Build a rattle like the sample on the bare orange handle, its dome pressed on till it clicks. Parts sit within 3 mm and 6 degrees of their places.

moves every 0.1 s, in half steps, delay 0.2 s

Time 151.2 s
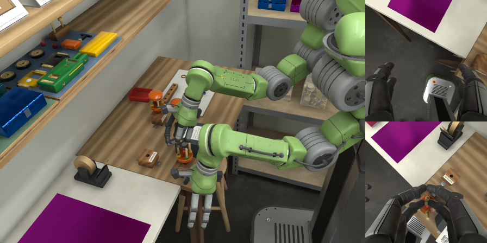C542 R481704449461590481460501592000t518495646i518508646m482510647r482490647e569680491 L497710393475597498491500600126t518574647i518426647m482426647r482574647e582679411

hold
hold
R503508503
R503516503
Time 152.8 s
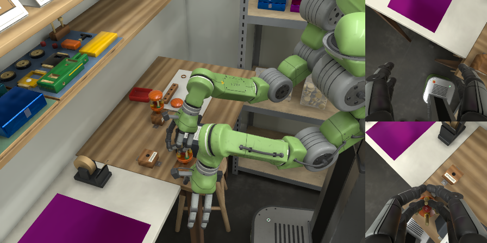C542 R481711449460590482460501592000t518495646i518508646m482510647r482490647e571683493 L497710393474597498491500600126t518574647i518426647m482426647r482574647e582679411

hold
hold
hold
hold
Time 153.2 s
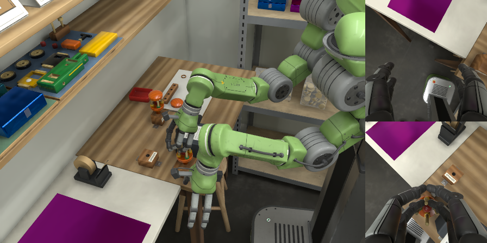C542 R481711449460590482460501592000t518495646i518508646m482510647r482490647e571683493 L497710393475597498491500600126t518574647i518426647m482426647r482574647e582679411

hold
hold
hold
hold
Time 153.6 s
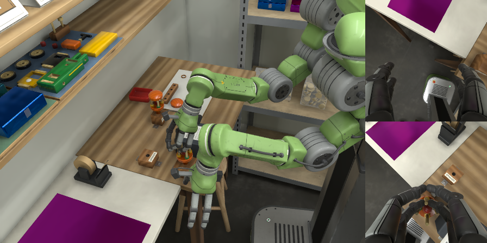C542 R481711449460590482460501592000t518495646i518508646m482510647r482490647e571683493 L497710393474597498491500600126t518574647i518426647m482426647r482574647e582679411

Rt500502499
Rt500498500i500501500m500498499r500502499
Rt500488501i500510501m500507500r500493500
Rt500481501i500518501m500514500r500485500
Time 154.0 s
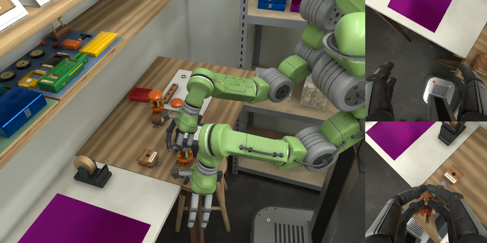C542 R481711449460590482460501592000t518494646i518508646m482510647r482490647e571683493 L497710393474597498491500600126t518574647i518426647m482426647r482574647e582679411

Rt500482501i500518501m500515500r500484500
Rt500489500i500512500
Rt500496500i500505500r500495500
hold
